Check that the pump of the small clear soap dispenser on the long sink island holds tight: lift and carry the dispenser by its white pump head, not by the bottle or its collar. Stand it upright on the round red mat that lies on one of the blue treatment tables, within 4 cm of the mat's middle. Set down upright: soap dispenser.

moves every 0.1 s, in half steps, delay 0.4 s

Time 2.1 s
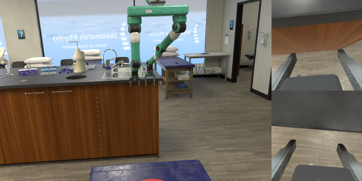C515 R535647847500600500600500506080e562543813 L493647845497588548600500506080e498570758

hold
R495500505502500502500
R489500515507500505500e506512490
R481510516511500512500e521538473
R475522509517500521500e540564450
R474526502521502530500e563590423
R478516492524502536500
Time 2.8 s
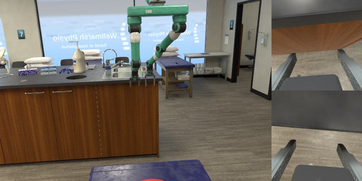C515 R535647847500600500600500506080e562543813 L493647845497588548600500506080e498570758

R485494489527504539500
R493468487529506541500
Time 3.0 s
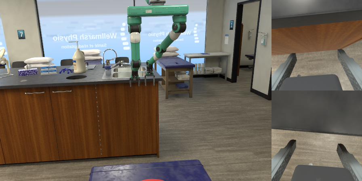C515 R533648849498600503600502506080e563545811 L493647845497588548600500506080e498570758

R503440487532506542500
R512414491533506540500
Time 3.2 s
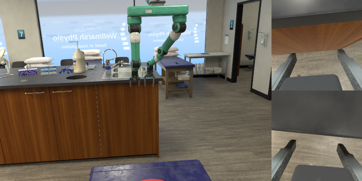C515 R531650849491599508599509507080e567551806 L493646845497588548600500506080e498570758

R520390500535504538500
R527374511536504535500
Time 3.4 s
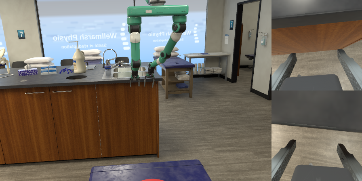C515 R530651848481597515598518507080e573559798 L493647845497588548600500506080e498570758

R533366528539502530500
R539366547542500524500
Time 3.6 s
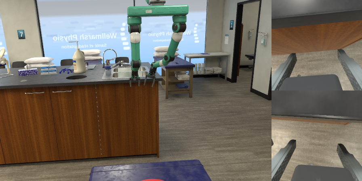C515 R529647847471593523596529507080e581565789 L493647845497588548600500506080e498570758

R543372568542500515500
R545382584542500507500
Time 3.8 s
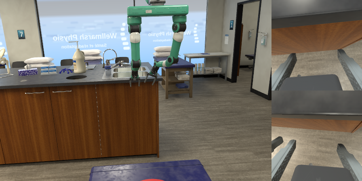C515 R531637847460585534591540509080e591569776 L493647845497588548600500506080e498570758

R548392598543498499500
R548402608542498495500
